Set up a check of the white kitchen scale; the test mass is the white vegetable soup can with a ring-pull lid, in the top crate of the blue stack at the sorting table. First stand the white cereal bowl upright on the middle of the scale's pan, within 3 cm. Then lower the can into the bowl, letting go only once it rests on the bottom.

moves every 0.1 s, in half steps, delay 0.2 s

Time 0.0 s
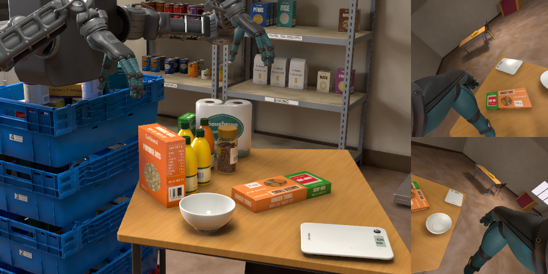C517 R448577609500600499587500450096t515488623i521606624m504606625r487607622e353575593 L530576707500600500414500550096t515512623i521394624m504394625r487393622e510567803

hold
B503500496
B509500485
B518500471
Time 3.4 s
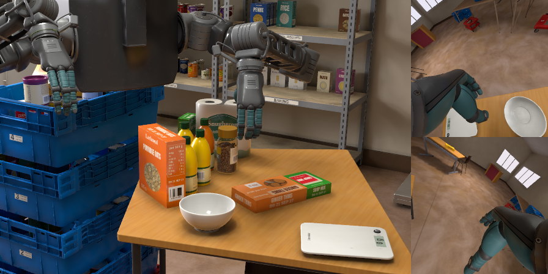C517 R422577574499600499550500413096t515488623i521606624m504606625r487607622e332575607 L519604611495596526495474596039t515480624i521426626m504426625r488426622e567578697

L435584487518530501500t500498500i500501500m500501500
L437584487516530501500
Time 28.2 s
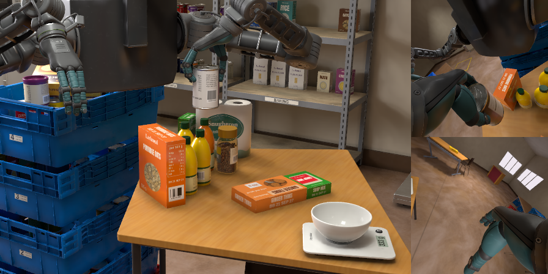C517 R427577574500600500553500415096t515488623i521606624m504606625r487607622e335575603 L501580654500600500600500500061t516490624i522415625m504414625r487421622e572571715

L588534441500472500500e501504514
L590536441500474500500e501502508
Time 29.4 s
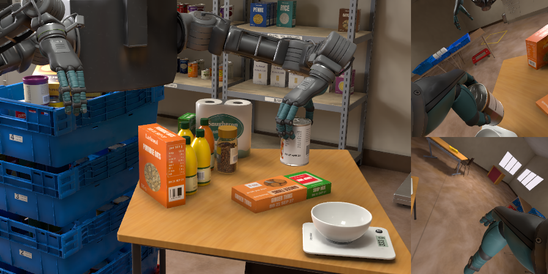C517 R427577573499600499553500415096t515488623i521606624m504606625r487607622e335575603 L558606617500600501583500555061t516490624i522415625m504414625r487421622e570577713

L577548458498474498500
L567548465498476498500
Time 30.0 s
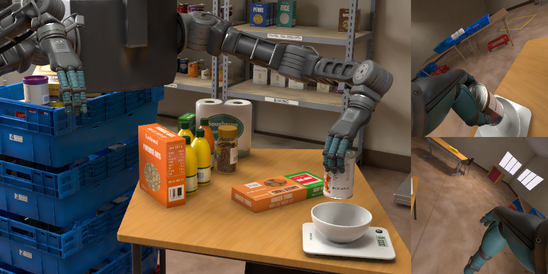C517 R427577574499600499553500415096t515488623i521606624m504606625r487607622e335575603 L582622605500600501565499576061t516490624i522415625m504414625r487421622e566579702

L500496498498500500500
hold
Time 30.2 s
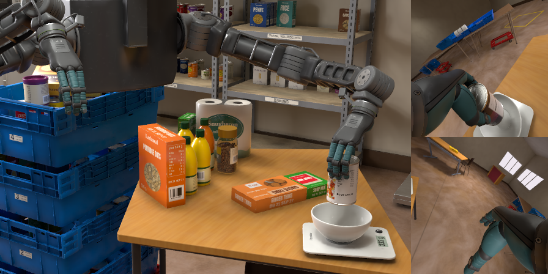C517 R427577574499600499553500415096t515488623i521606624m504606625r487607622e335575603 L583624604500600501563499578061t516490624i522415625m504414625r487421622e566580701

L500500500
L500518498t503445480r502507499
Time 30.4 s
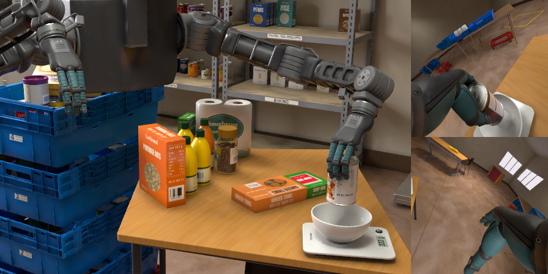C517 R427577574499600499553500415096t515488623i521606624m504606625r487607622e335575603 L583624604500600501563499578061t516490624i522415625m504414625r487421622e566580701

L502542498
L504562500e493516492
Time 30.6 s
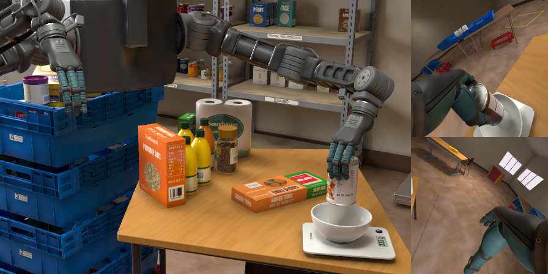C517 R427577574499600500553500415096t515488623i521606624m504606625r487607622e335575603 L583624604500600501562499578061t516490624i522415625m504414625r487421622e566580702

L504568502
L502564502500500498500
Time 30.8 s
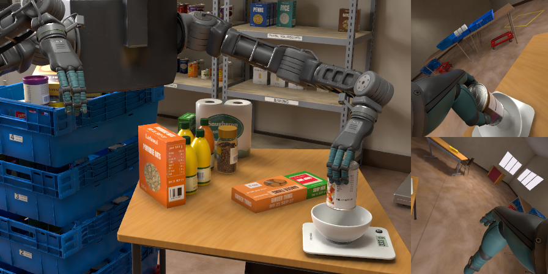C517 R427577574499600499553500415096t515488623i521606624m504606625r487607622e335575603 L583629603500600501562499578061t516490624i522415625m504414625r488421622e565582701

L500556500
L500540498
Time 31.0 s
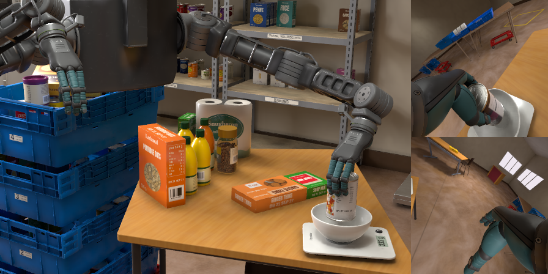C517 R427577574499600500553500415096t515488623i521606624m504606625r487607622e335575603 L584636604500600501562499578061t516490624i522415625m504414625r488421622e564584700

L500526498
L502518498
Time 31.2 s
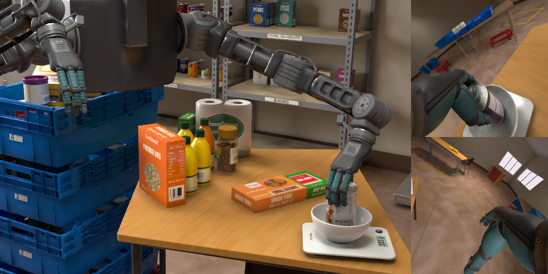C517 R427577574499600500553500415096t515488623i521606624m504606625r487607622e335575603 L584643604501600501563499578061t516490624i522415625m504414625r488421622e563587700

L502516500
L498514500
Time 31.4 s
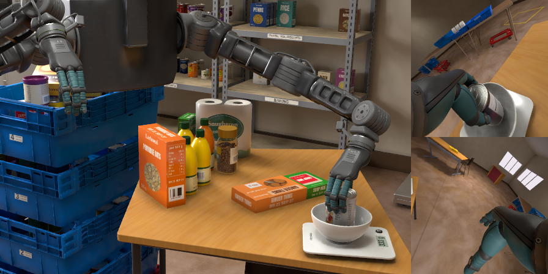C517 R427577574499600499553500415096t515488623i521606624m504606625r487607622e335575603 L583646604501600501563499578061t516490624i522415625m504414625r488421622e562588699

hold
L496510500
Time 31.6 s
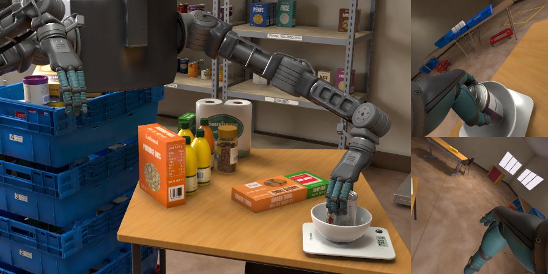C517 R427577574500600500553500415096t515488623i521606624m504606625r487607622e335575603 L584647604501600500562499578061t516490624i522415625m505414625r488421622e562588699

hold
L496512500t502456489i498526496m500515498r500504500
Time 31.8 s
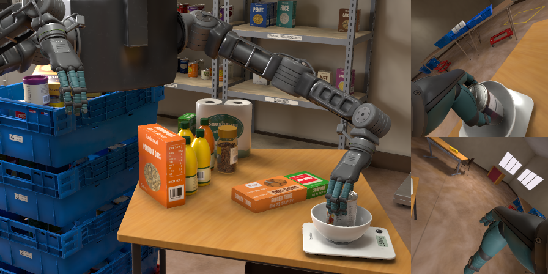C517 R427577574500600500553500415096t515488623i521606624m504606625r487607622e335575603 L584647604501600500562500578061t516491624i522415625m505414625r488421621e562588699

Lt500484499i499509500m500505500r500501500
Lt500501500i500499500m500499500r500499500
